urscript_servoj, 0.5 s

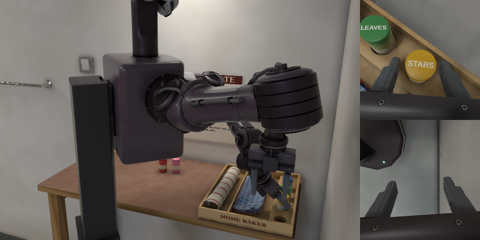R joints 142 73 -134 144 -83 14 107, 302 -270 241, -1 0 -100, 75 -66 -1, 66. L joints 81 7 -117 90 -46 -47 -23, 523 -48 56, 64 -10 -77, -15 -99 0, 56. Torso joints 830. Base. Camera -194 -948 672, 33 90 -28, 94 -35 0
servoj([2.4813, 1.2767, -2.3370, 2.5087, -1.4555, 0.2388, 1.8668]) # right
rq_move(103) # right
servoj([1.4203, 0.1215, -2.0496, 1.5701, -0.8080, -0.8144, -0.4083]) # left
rq_move(124) # left
set_torso([0.830])
set_base([0.000, 0.000, 0.0000])

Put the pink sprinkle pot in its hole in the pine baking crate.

servoj([2.4817, 1.2769, -2.3369, 2.5096, -1.4559, 0.2389, 1.8674]) # right
servoj([1.4335, 0.1448, -2.0089, 1.6412, -0.8884, -0.8418, -0.3566]) # left
set_base([0.000, 0.000, 0.0002])
